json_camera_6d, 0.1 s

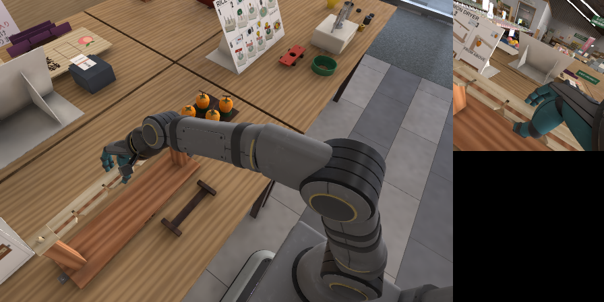R -259 53 620, -27 76 59, -80 -52 29, 39, tips 12 14 104, 17 65 105, 3 65 105. Base. Camera 757, 6 -57 -82
{"arm": {"position": [-0.259, 0.053, 0.620], "rotation": [-0.530, 0.398, -0.749, -0.803, -0.519, 0.293], "gripper": 0.039, "thumb": [0.012, 0.014, 0.104], "index": [0.017, 0.065, 0.105], "middle": [0.003, 0.065, 0.105]}, "base": [0.000, 0.000, 0.000]}

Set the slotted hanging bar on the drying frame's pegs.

{"arm": {"position": [-0.259, 0.057, 0.625], "rotation": [-0.530, 0.397, -0.749, -0.803, -0.519, 0.293], "gripper": 0.024, "thumb": [0.013, 0.033, 0.100], "index": [0.017, 0.052, 0.103], "middle": [0.004, 0.058, 0.103]}, "base": [0.000, 0.000, 0.000]}
